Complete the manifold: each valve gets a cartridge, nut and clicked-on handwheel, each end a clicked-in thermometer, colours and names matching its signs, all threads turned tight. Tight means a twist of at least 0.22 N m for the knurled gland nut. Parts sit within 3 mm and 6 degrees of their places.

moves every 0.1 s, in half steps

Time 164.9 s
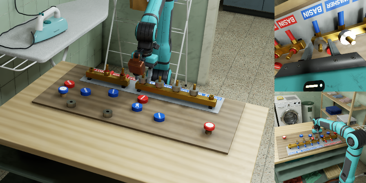C529 R520733701500600500591500458049

R501498502500358500500
R500498502500358500500
R500498502500358500500
R499496502500358500500
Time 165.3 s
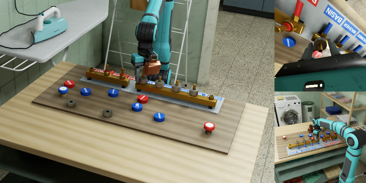C529 R520733701500600500587500549049

R499496502498384499500
R499496502498428499500
R500498503
hold
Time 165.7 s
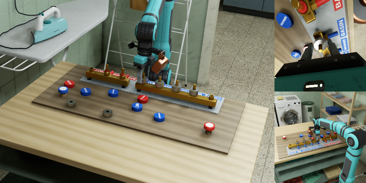C529 R520733701500600500551500586049

R501498502500498500460
R501498502500500500460
R501498502500500500460
R500498500500502500490
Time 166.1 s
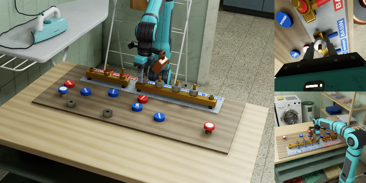C529 R520733701500600500551500586039

R500498500500526500490
R500498500500570500490
R500498500500610500500
R500498500500632500500
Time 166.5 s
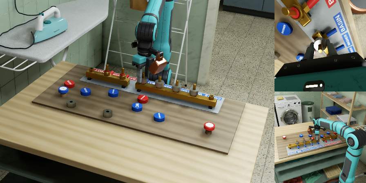C529 R520733701500600500575500566039

R500498500500640500500
R500498500500642500500
R500498500500642500500
R500498500500642500500
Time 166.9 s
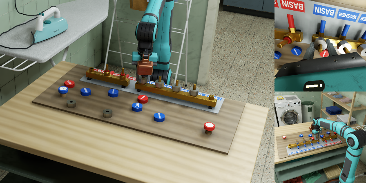C529 R520733701500600500600500491039

R500498500500644500500
R498498501500644500500
R498498501500644500500
R498498501500642500500
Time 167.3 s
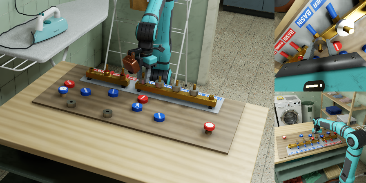C529 R520733701500600500560500420039

R499498502500642500500
R497498501500642500500
R498498501500642500500
R498498500500642500500
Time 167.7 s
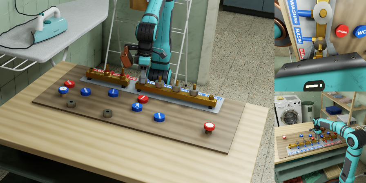C529 R520733701500600500492500400039

R498498500500642500500
R498498501500644500500
R498498501500618500500
R499498501500574500500
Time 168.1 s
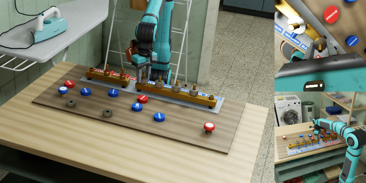C529 R520733701500600500416500446039

hold
hold
hold
hold
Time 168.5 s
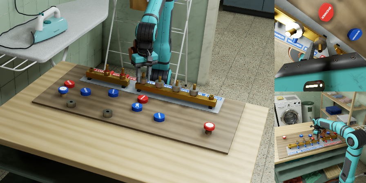C529 R520733701500600500410500457039

R499498502500504500517
hold
hold
hold
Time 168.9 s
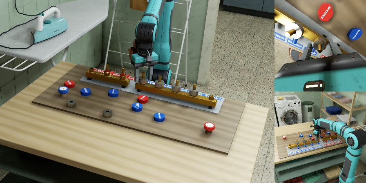C529 R520733701500600500409500458056

R499482502
R499454502
R498426499498490499500
R495412496498474499500
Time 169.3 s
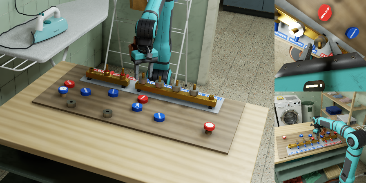C529 R520727701500600500410500457056

R484426477500450500500
R466456453500428500500
R450488426500408500500
R439510407500394500500
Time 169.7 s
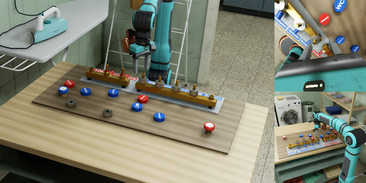C529 R516718694500600500431501427056

R432522399499386501500
R430530397498378501500
R429534396498374501500
R429534396498370500500
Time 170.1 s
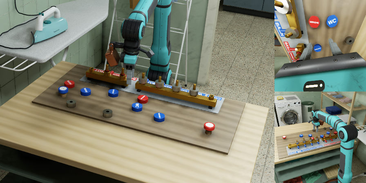C529 R504723676500600501494501400056

R430534396498372500500
R429534397498374500500
R431532400499378502500
R436530406499384502500
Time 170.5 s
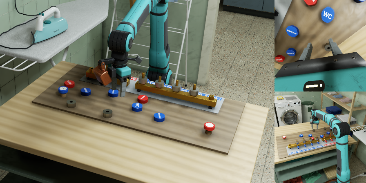C529 R492729658500600501564500423056

R444526420499394502500
R457520440499406498500
R472510461499428498500
R486504482498458501500
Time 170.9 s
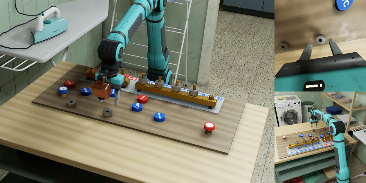C529 R484733646500600501595500470056

R496500495498482501500
hold
hold
hold
R500518502
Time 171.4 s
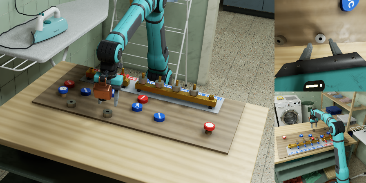C529 R483733645500600500598500478056

R500540502
R500556502500502500500
R498558502
R498546502
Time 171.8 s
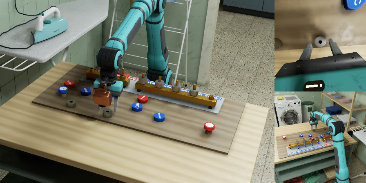C529 R483741645500600500597500477056

R499532502
hold
hold
R500498502
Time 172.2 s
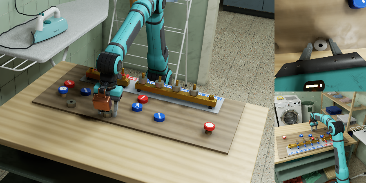C529 R483746645500600500597500477056

R500498502500500500460
R500498502500500500460
R500498502500500500460
R500496502500500500490
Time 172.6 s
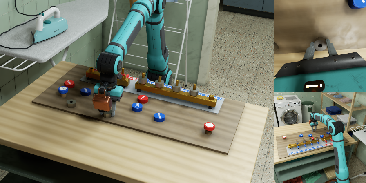C529 R483746645500600500597500477039

R500496502500500500490
R500496502500500500490
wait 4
R499470502500494500500
R499442506500480500500
R503426524498448500500
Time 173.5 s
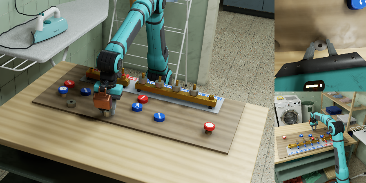C529 R483742645500600500598500481039

R509428547500414500500
R517438581500388500500
R524446609500374500500
R526450627500370498500
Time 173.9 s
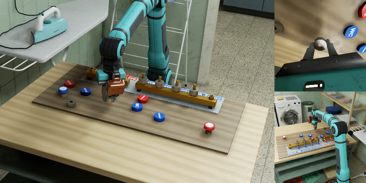C529 R486732656499600500593501537039

R528450634501366498500
R527452635501366498500
R528454634500364500500
R527452634500364500500
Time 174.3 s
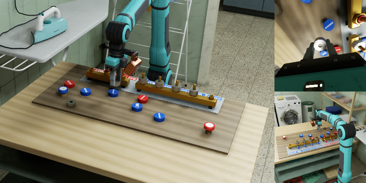C529 R490724679500600499538501592039

R527454634503364501500
R527464629502368502500
R525476622502370500500
R520488600502374500500
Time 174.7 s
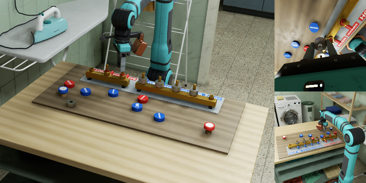C529 R495718701500600499461501592039

R515494573502382501500
R508498542502418501500
R505498518500456500500
R502498506
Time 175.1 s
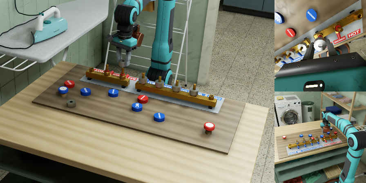C529 R497717710500600500419500559039

hold
hold
hold
R501508502
R501518502
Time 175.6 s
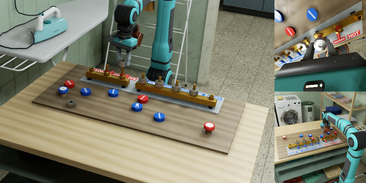C529 R497718710500600499419500558039

R501524502
R500524503
R500528503
R500534503
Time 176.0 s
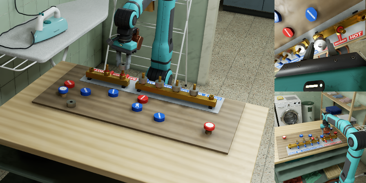C529 R497722710500600500419500558039

R501540502
R501538502
R501532502
R501526502500508500500
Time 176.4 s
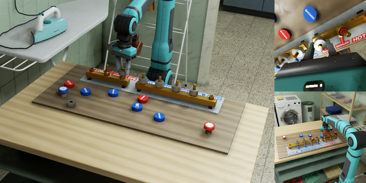C529 R497729710500600500419500558039

R501516502500546500500
R501506502500590500500
R501500502500624500500
R500500500500638500500
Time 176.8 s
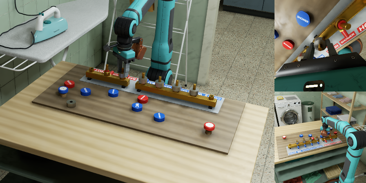C529 R497731710500600500449500586039

R499500502500642500500
R499500502500642500500
R500500500500642500500
R500500500500644500500
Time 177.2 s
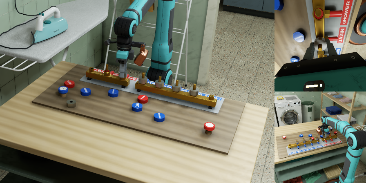C529 R497731710500600500519500598039

R500500500500644500500
R498500501500644500500
R498500501500642500500
R499500502500642500500
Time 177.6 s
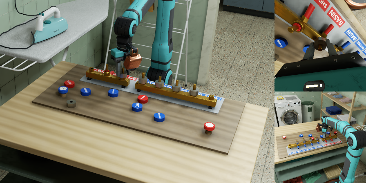C529 R497732710500600500591500542039

R497500501500642500500
R498500501500644500500
R498500500500644500500
R498500500500644500500
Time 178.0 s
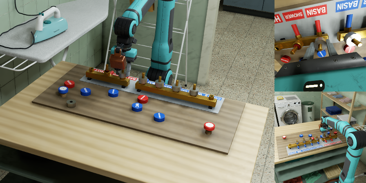C529 R497732710500600500592500461039

R498498501500642500500
R498498501500642500500
R499498501500642500500
R499498502500642500500
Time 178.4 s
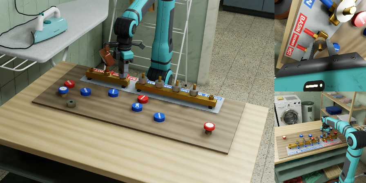C529 R497732710500600500533500406039

R497498501500644500500
R498498502500644500500
R498498502500644500500
R499498502500642500500
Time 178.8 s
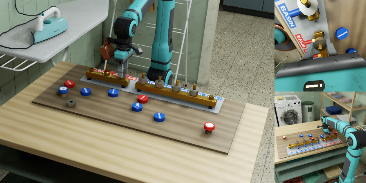C529 R497732710500600500461500408039

R499498503500642500500
R500498503500642500500
R499498502500642500500
R499498502500636500500
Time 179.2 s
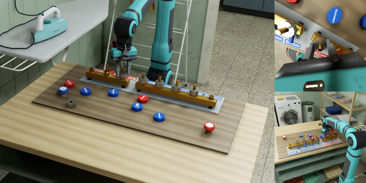C529 R497732710500600500403500477039

R500498502500596500500
R500498502500552500500
hold
hold
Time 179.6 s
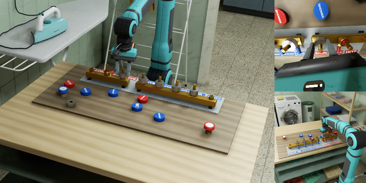C529 R497732710500600500402500519039

hold
hold
R498498502500500500510
hold
hold
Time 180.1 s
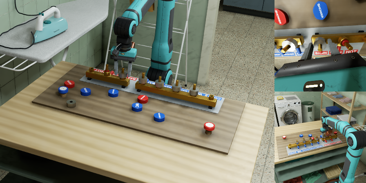C529 R497732710500600500402500520049

hold
R502498502500476500500
R500498502500434500500
R500498500500394500500
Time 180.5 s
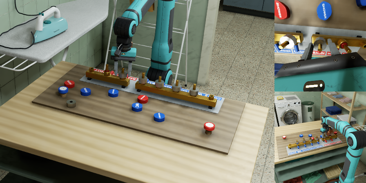C529 R497732710500600500400500498049

R500498500500372500500
R502498500500366500500
R501496503499364502500
R501496503499364502500
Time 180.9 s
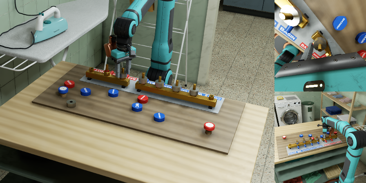C529 R497732710500600500431500428049

R500496503499364502500
R501498502500364500500
R501498502500364500500
R501498502500364500500
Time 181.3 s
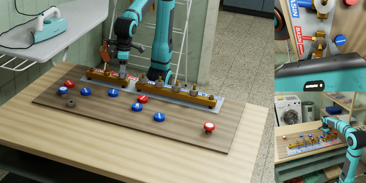C529 R497732710500600500504500400049

R500498502500364500500
R500498502500364500500
R499498502500362500500
R502498501498362499500
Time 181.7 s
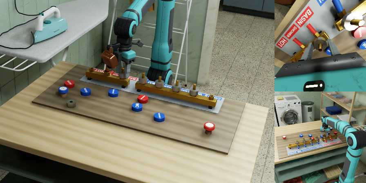C529 R497732710500600500568501426049

R501498501499364499500
R501498502500364500500
R501498502500364500500
R500498502500364500500
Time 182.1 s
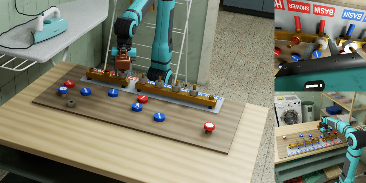C529 R497732710500600500600500508049

R500498502500364500500
R500498502500364500500
R499498502500364500500
R501498503500364500500
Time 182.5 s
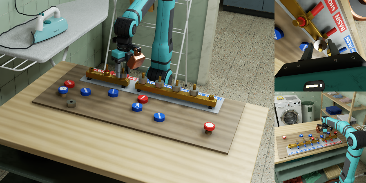C529 R497732710500600500563500577049

R501498501500364500500
R501498502500364500500
R501498502502364499500
R500498502502388500500
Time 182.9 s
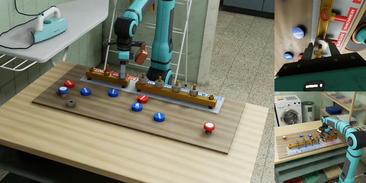C529 R497732710500600500489500599049

R500498502500430500500
hold
R501496502500492500500
R502496501500500500460
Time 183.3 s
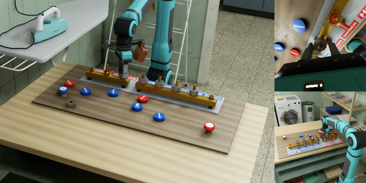C529 R497732710500600500468500595048

R502498501500500500460
R499498502500500500460
hold
R499498502500524500500
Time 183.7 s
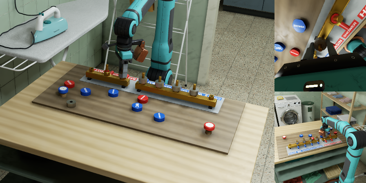C529 R497732710500600500468500595039

R499498502500568500500
R499498502500606500500
R500498502500628500500
R500498502500634500500
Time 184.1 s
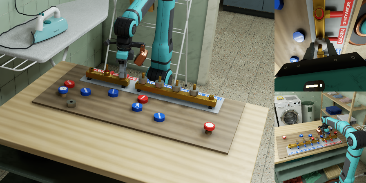C529 R497732710500600500517500599039

R500498502500636500500
R500498500500636500500
R500498500500636500500
R500498500500638500500
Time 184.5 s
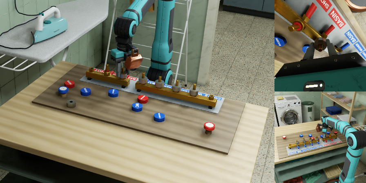C529 R497732710500600500583500556039

R500498500500638500500
R500498500500636500500
R500498500500636500500
R498498500500636500500
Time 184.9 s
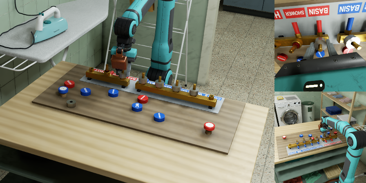C529 R497732710500600500598500479039

R498498500500636500500
R498498501500636500500
R498498501500636500500
R499498501500638500500
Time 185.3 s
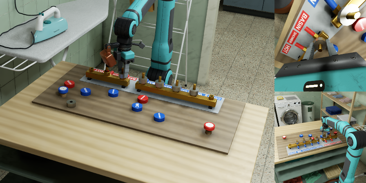C529 R497732710500600500544500410039

R497498501500638500500
R497498501500636500500
R498498502500636500500
R498498502500636500500
